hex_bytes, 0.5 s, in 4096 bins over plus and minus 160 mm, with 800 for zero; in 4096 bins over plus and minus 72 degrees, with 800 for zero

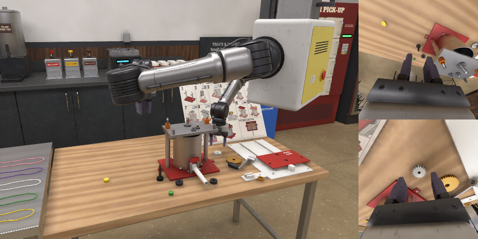R 202 568 1285, 0 100 0, 98 0 -17, 55. L -147 342 1109, 1 100 0, 87 0 50, 29. Base. Camera 631, 0 33 95, 100 -1 0

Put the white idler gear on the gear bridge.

7F48098B480080080069F800800800800800800B21800800800
